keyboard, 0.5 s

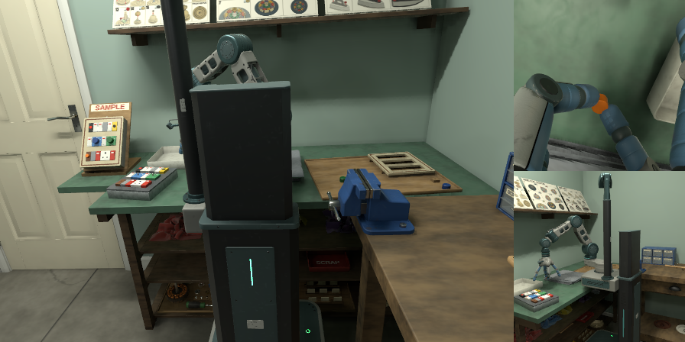R -279 435 1320, 1 100 0, 53 0 85, 9, tips 0 -13 156, 98 0 156, 0 14 156, -97 0 156. Base. Camera 539, -2 37 93, 100 6 0

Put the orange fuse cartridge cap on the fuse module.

> a125 s53 q8 x9
